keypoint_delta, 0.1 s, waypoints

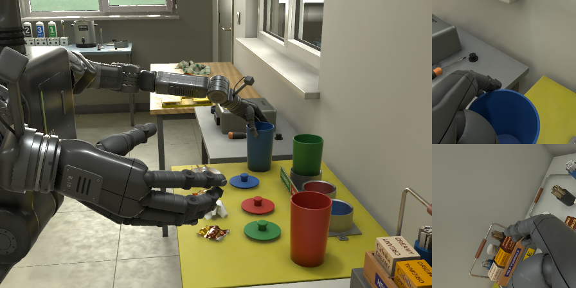R -43 201 512, 65 8 75, 69 34 -64, 96, tips 15 -12 123, 21 106 124, 4 106 125, -13 107 122, -28 104 102. L 156 515 1565, 51 83 -21, -37 0 -93, 96, tips 15 19 119, 21 -112 122, 4 -114 121, -13 -114 118, -28 -111 98. Base. Camera 662, 0 34 94, 100 0 0

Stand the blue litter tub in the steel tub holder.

R500500500 L499499500503501505499501497t500493504i500514504m500508503r500508503l500507505 B500500500
